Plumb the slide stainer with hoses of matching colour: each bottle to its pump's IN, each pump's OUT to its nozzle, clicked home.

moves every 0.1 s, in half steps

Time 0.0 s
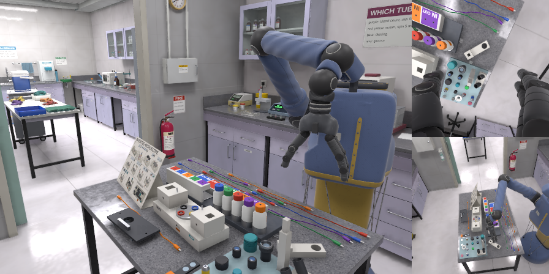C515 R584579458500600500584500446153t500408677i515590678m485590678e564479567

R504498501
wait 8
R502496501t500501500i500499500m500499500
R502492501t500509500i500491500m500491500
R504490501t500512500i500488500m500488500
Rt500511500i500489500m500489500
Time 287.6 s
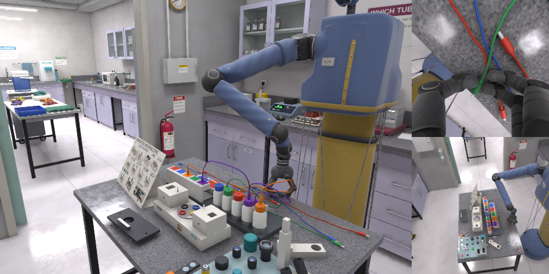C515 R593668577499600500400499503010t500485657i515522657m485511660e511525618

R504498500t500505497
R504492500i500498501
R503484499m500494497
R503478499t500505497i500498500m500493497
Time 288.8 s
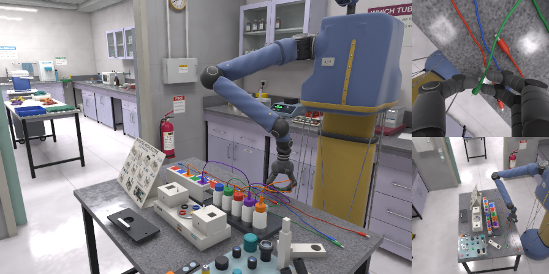C515 R594661577500600500400500503008t500485657i515519658m485511660e510520618

R505480491500540500500
R508476479500554500500
R513476466500562500500e506498483
R517480453502566501500
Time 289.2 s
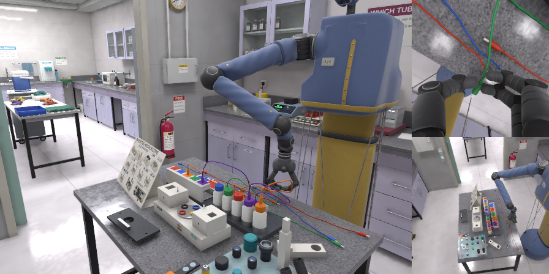C515 R595657573500600500408500539008t500485657i515519658m485511660e510520617

R521482441502566501500
R522488435500564500500
R524490431500562500500
R523494429500562500500
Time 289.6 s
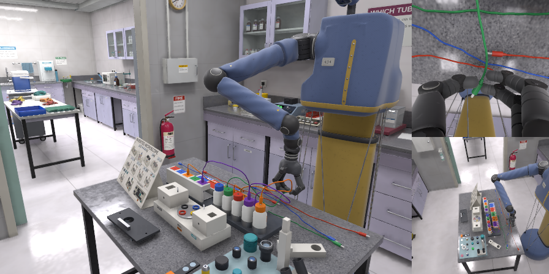C515 R599654559500600501437500578008t500485657i515519658m485511660e515523608

R525498425500562500500
R526504426499562502500
R526508426499560502500e533524456
R526512428500556500500e535524457
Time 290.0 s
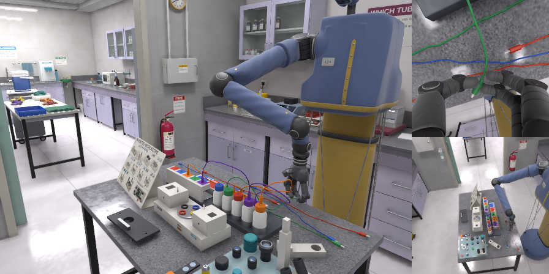C515 R604656543500600501479499598008t500485657i515519658m485511660e522528598

R526516428500548500500e536526460
R523528429499528502500e539528459
R522538435e540528462
R518542455e531528475
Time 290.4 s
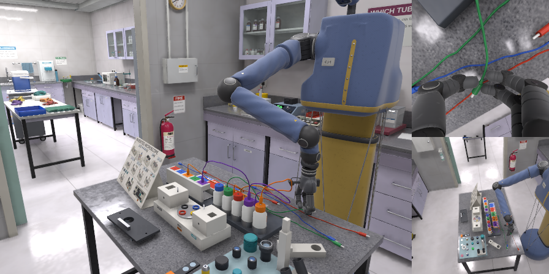C515 R608662528500600501502499600008t500485657i515519658m485511660e531534588

R510538476498500499500t500506498i500499500e519522489
R505524491t500502499i500500501m500497498e506514501
Rt500496500i500502501m500505499e500508504
Rt500491502i500503502m500511500
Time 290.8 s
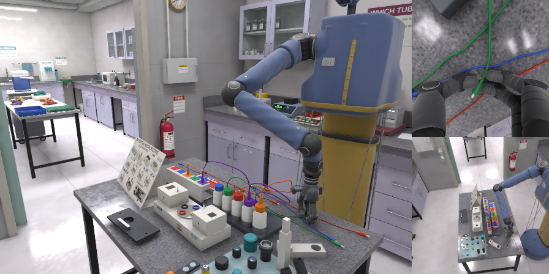C515 R610668524501600501502499600009t500484658i515519659m485512660e534537586

Rt500491502m500511500
Rt500493501
Rt500497499
Rt500499499m500501500
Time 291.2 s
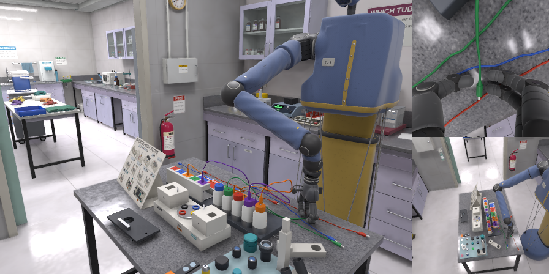C515 R610668524501600501502499600024t500476659i515522660m485523660e534537586

hold
R502502501
R502504501
R502504501
R502506501
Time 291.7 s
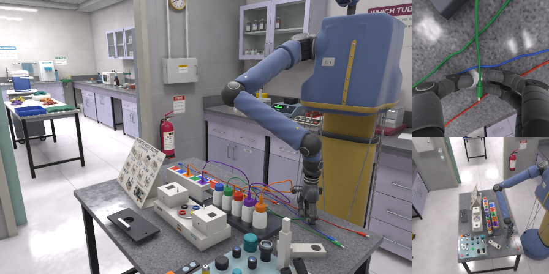C515 R610668524501600501502499600024t500475658i515522659m485522659e534538586

Rt500501501i500501501m500500501
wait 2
R504500502i500501501
R506498501
R508500502i500501501
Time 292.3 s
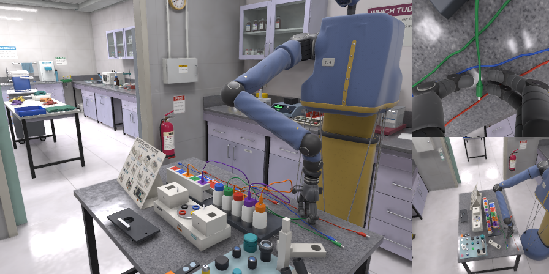C515 R610668524501600501502499600024t500477659i515522660m485522660e534538586

R508502502
R506504501
Rt500504500i500496500m500496500
Rt500505500i500495500m500495500
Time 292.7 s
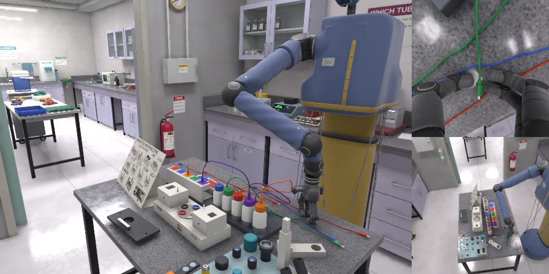C515 R610668524501600501502499600021t500478658i515521660m485521660e534538586

hold
Rt500503500i500495500m500495500
Rt500503500i500496500m500495500
Ri500496500
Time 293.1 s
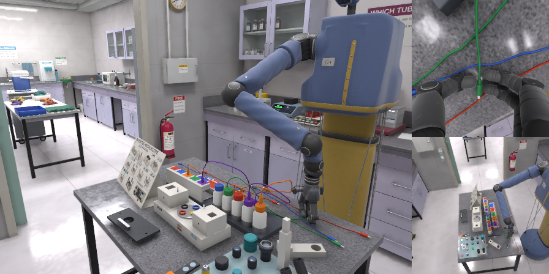C515 R611668524501600501502499600011t500482658i515516660m485516660e534538586

R502504501t500503500i500496500m500495500
Rt500503501i500496501
Rt500500501i500496501m500496501
Rt500498500i500496500m500501500
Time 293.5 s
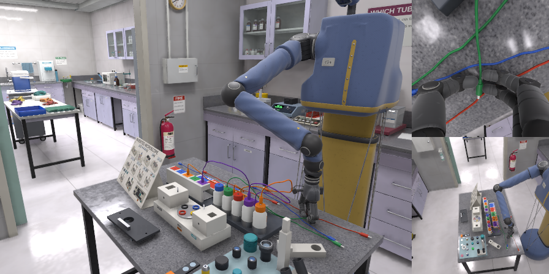C515 R611668525501600501502499600007t500484659i515511660m485515660e534538586

Ri500495500
Rt500498500i500495500
hold
Ri500496501
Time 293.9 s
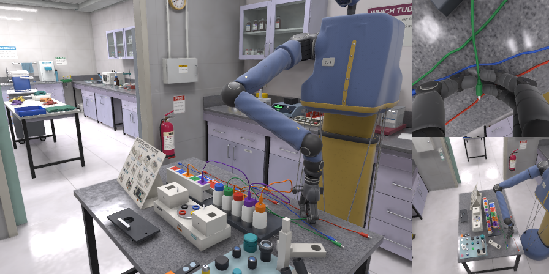C515 R611668525501600501502499600007t500482658i515507659m485515659e534538586

Ri500496501
Ri500496501
Rt500503499i500499499m500499500
Rt500506498i500498498m500497499
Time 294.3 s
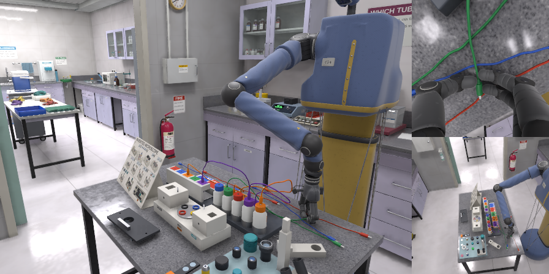C515 R611668525500600501502499600005t500483658i515505659m485515659e534538586

Rt500508497i500496497m500495498
R503500499
R503494499
R503486499t500506497m500494498
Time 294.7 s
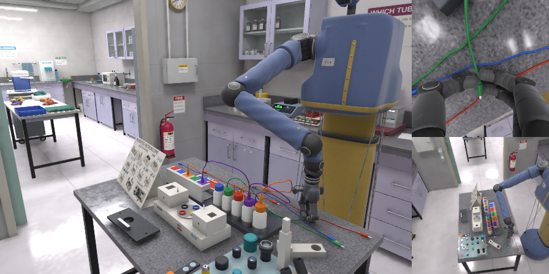C515 R611667524501600501502499600002t500485657i515505659m485515659e534538586

R503480499t500505498m500495499
R502476501t500503499i500498499m500497499
R502476501t500502500i500498500
R502480501m500497499
